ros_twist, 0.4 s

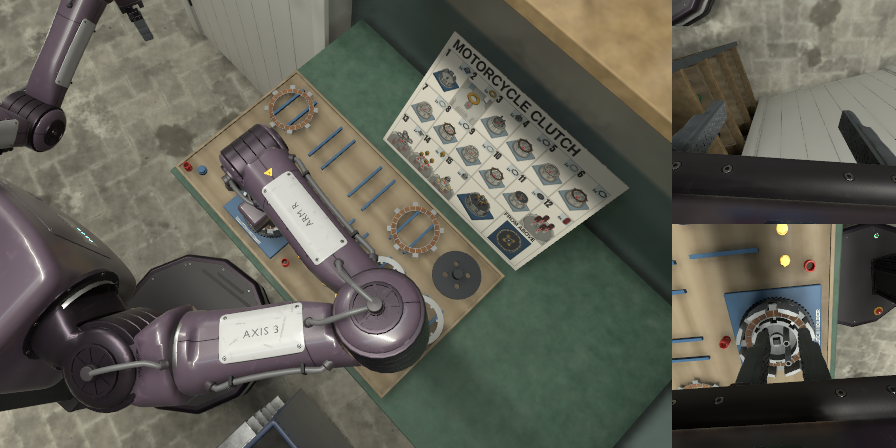R 364 -177 161, 0 0 -100, -98 19 0, 26. L 545 370 127, 0 0 -100, 50 87 0, 110. Base. Camera 221 -412 1056, 21 15 -97, 60 -80 1

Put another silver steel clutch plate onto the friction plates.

right_twist: {linear: {x: 0.074, y: -0.203, z: -0.049}, angular: {x: 0.00, y: 0.00, z: 0.00}}
right_gripper: {position: 0.026}
left_twist: {linear: {x: 0.000, y: -0.002, z: 0.001}, angular: {x: 0.00, y: 0.00, z: 0.00}}
left_gripper: {position: 0.110}
cmd_vel: {linear: {x: 0.000, y: 0.000}, angular: {z: 0.000}}
